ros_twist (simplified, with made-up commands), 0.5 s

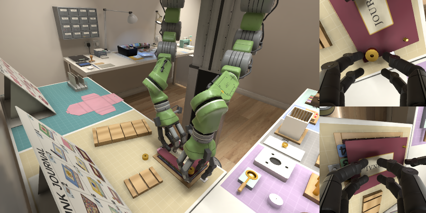R 478 137 51, 7 50 -86, 13 86 50, 15, tips 18 -15 146, 18 16 147, -18 16 147, -18 -16 146. L 537 256 48, 1 0 -100, -82 57 -1, 34, tips 19 25 147, 18 -25 147, -18 -25 147, -18 25 147. Base. Camera 932 397 518, -69 -52 -49, -62 78 5

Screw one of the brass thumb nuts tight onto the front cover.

right_twist: {linear: {x: 0.000, y: 0.000, z: 0.000}, angular: {x: 0.00, y: 0.00, z: 0.00}}
right_gripper: {position: 0.022}
right_thumb: {thumb_x: 0.000, thumb_y: 0.000, thumb_z: 0.000}
right_index: {index_x: 0.000, index_y: 0.000, index_z: 0.000}
right_middle: {middle_x: 0.000, middle_y: 0.000, middle_z: 0.000}
right_ring: {ring_x: 0.000, ring_y: 0.000, ring_z: 0.000}
left_twist: {linear: {x: -0.038, y: -0.001, z: 0.001}, angular: {x: -0.01, y: 0.00, z: 2.04}}
left_gripper: {position: 0.034}
left_thumb: {thumb_x: 0.000, thumb_y: 0.000, thumb_z: 0.000}
left_index: {index_x: 0.000, index_y: 0.000, index_z: 0.000}
left_middle: {middle_x: 0.000, middle_y: 0.000, middle_z: 0.000}
left_ring: {ring_x: 0.000, ring_y: 0.000, ring_z: 0.000}
cmd_vel: {linear: {x: 0.000, y: 0.000}, angular: {z: 0.000}}
